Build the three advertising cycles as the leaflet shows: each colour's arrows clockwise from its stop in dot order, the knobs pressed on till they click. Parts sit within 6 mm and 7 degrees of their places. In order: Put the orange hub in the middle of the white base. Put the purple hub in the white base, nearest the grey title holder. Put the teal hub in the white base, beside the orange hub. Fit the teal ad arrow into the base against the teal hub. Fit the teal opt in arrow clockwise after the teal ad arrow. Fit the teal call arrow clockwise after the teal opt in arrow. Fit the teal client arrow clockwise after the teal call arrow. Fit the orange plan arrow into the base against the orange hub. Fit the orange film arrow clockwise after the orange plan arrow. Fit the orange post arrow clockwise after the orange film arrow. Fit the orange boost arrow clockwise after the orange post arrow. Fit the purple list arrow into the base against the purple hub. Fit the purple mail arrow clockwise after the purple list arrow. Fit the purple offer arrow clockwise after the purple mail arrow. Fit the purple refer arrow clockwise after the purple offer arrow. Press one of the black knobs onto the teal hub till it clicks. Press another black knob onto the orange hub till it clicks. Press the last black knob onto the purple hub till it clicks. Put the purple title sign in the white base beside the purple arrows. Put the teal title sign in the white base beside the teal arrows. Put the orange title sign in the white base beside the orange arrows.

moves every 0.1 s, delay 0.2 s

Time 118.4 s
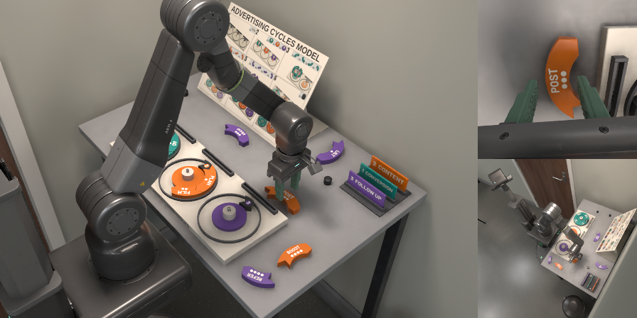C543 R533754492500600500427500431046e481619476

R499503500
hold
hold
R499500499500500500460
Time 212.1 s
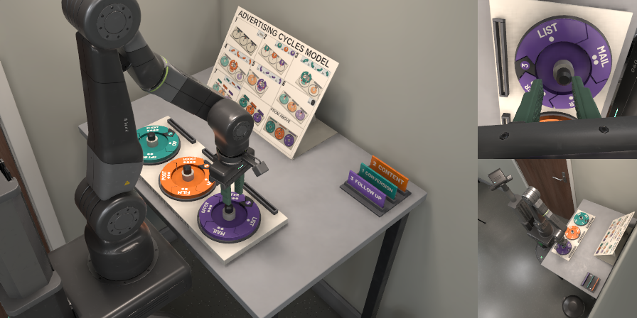C543 R499734472500600501437501423034e446603452

R561500516499504500500
R562500516500505500500
R562500516500505500500
R562500515500505499500
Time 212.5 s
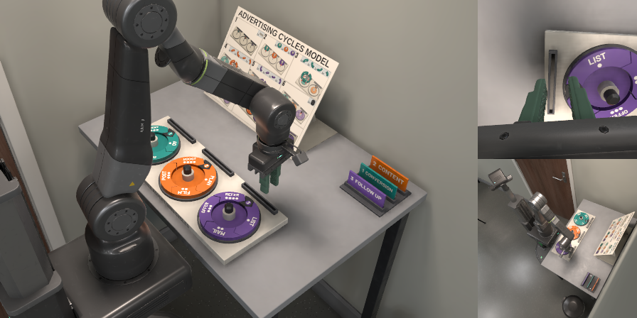C543 R523733478499600500432500427026e460606459

R561500515500504499500
R561500516500504499500
R561500516500505499500
R560499515500505499500
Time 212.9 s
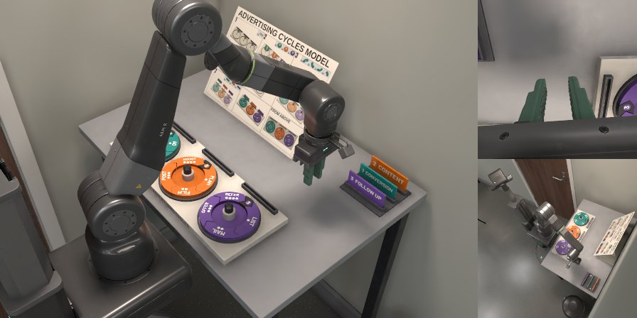C543 R550733485499600500427499432026e479615466

R559499515500504499500
R550499512500504499500
R535500509
R519499505501501499500
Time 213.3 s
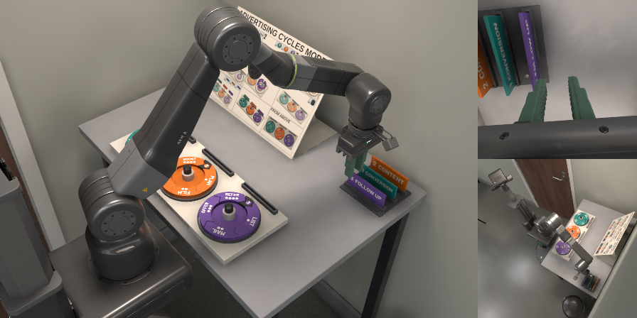C543 R576733491499600500423499437026e496627472

hold
hold
hold
hold
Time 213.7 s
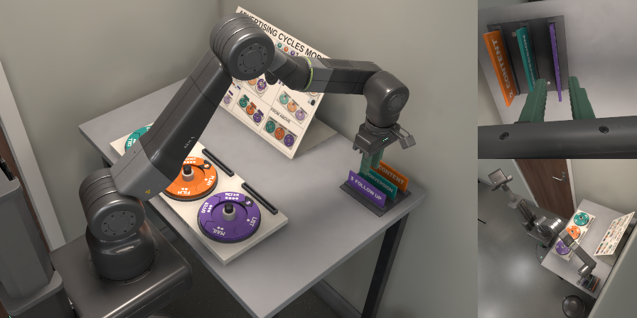C543 R584733493500600500421500438026e503633474

hold
hold
hold
R498499500
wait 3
R499505501
R499513502500499500500
R498521503500498500500
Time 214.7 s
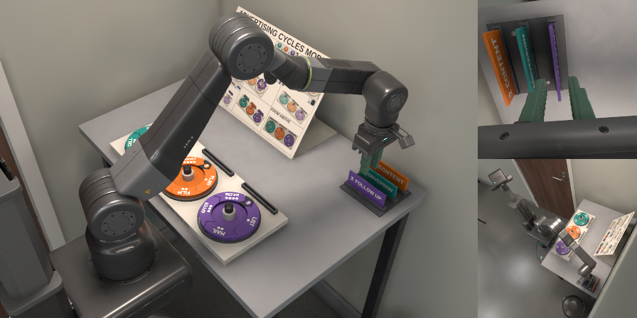C543 R583733493500600500421500438026e502633474

R498524502500498500500
R499523501
R499521500
R499515500
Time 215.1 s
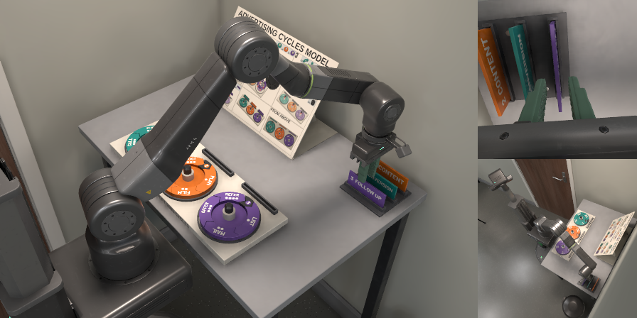C543 R583742494500600500423500436026e505636476

R499510500
R499505500
R499502500
hold
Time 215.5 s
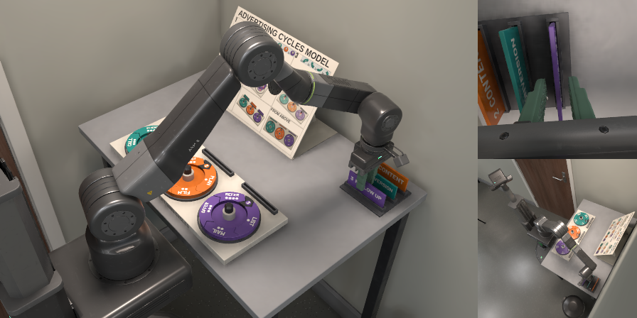C543 R583749494500600500423500436026e507639477

R499499500500500500474
hold
hold
hold
hold
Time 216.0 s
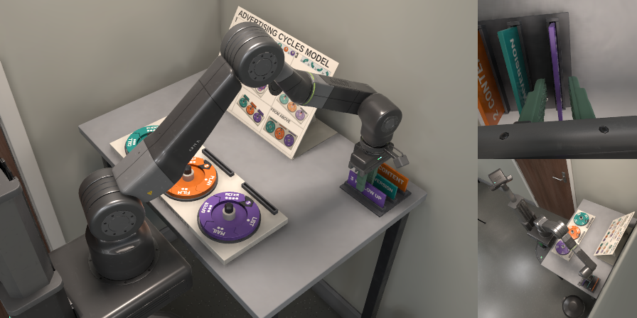C543 R583749494500600500423500436026e508639477

hold
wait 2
R498490500
R497480500
R489476499
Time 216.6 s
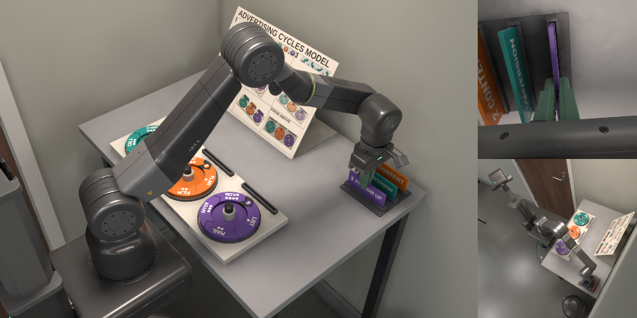C543 R583749494500600500423500436004e508639477

R478480498
R461488497
R447495495
R438499494
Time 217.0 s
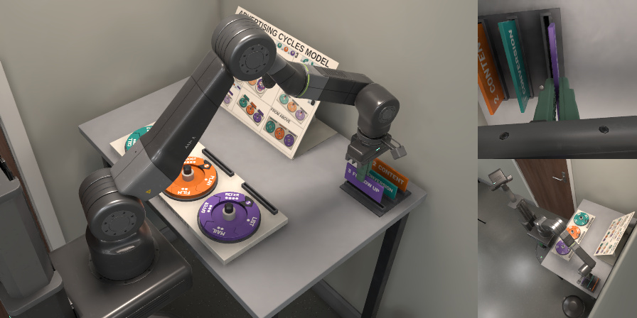C543 R579741494500600500423500436004e502633475

R435499495
R435499495
R436499495
R436499494
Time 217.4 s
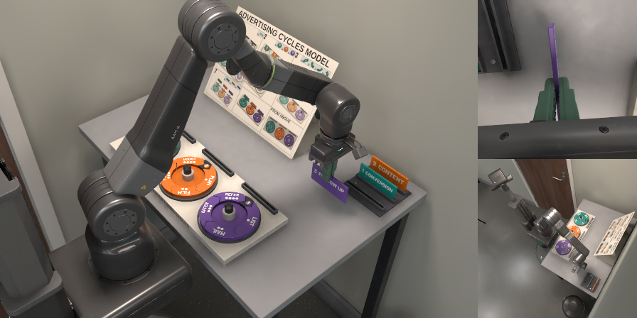C543 R554740492500600500423500436004e487621473

R438499494
R447499495
R457500496
R470500497
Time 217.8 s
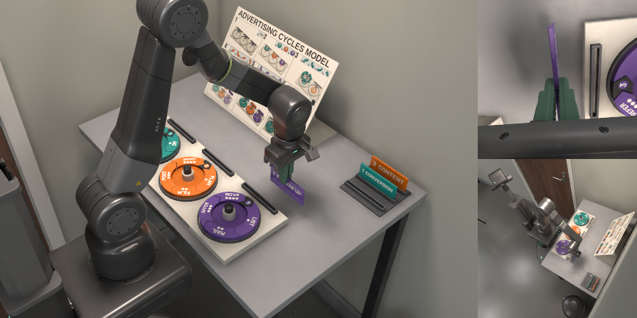C543 R528740490500600500423500436004e470612469

R482499498
R492499499
hold
hold
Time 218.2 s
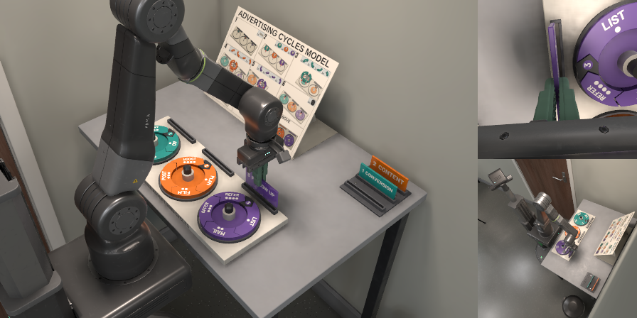C543 R514740488500600500423500436004e462608466

R500500500
hold
hold
hold
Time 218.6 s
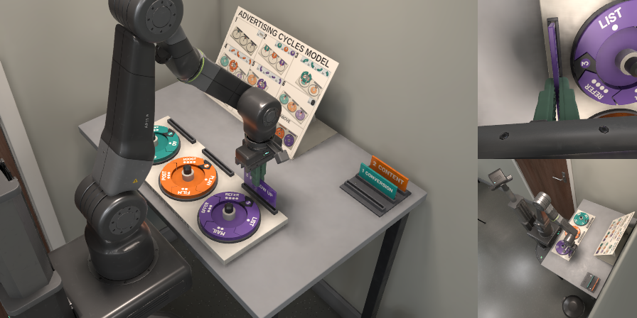C543 R514740488500600500423500436004e461608466

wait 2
R500501499
R500504499
R500507499
R499508500
R499508500
R499507499
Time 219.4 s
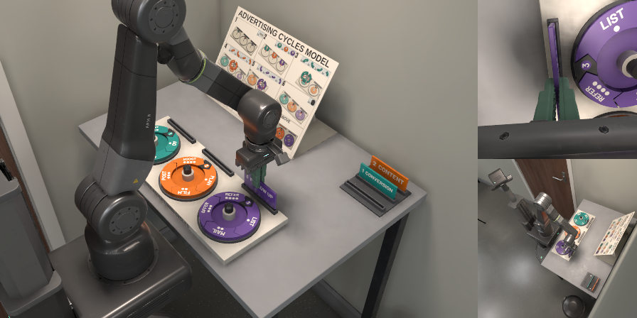C543 R514742488500600500423500436004e463609467

R500505499
R499503500
R499501500
hold
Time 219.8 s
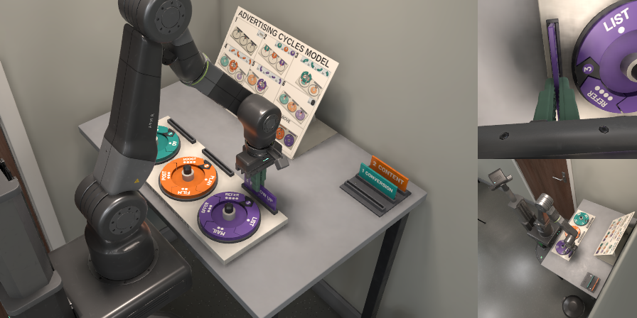C543 R514745488500600500423500436004e465610469

hold
R500501499500500500518
hold
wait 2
R499500500
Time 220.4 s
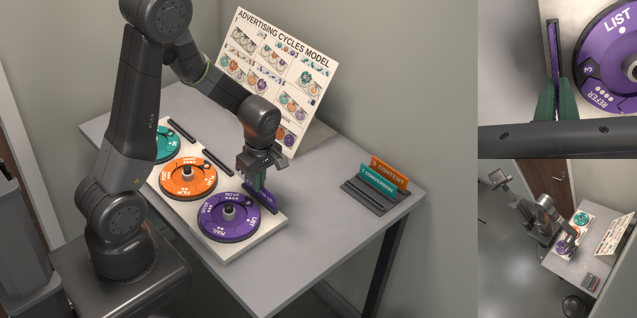C543 R514745488500600500423500436004e465610469

hold
R499494500
R499485500
R499475499
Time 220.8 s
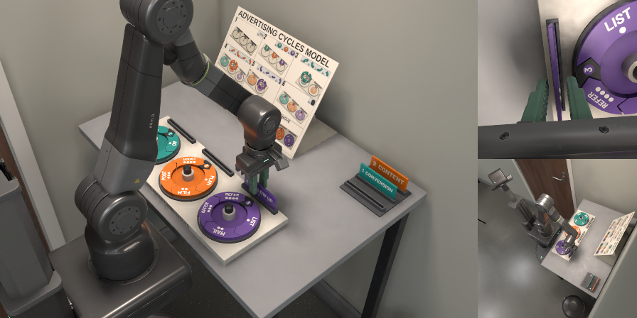C543 R514746488500600500423500436022e465610469

R500469499
R505473500500500500504
R514486502
R530497505
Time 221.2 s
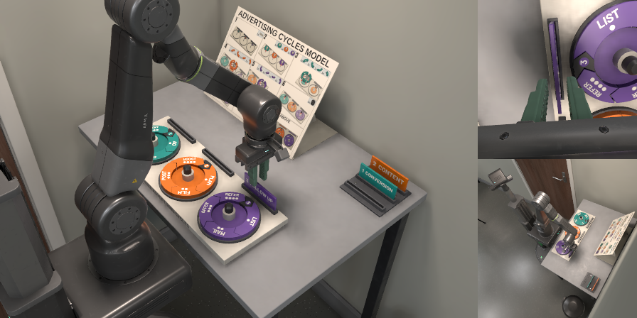C543 R514736488500600500423500436022e459607464

R547501508
R559501509500501500500
R564500510
R565499510
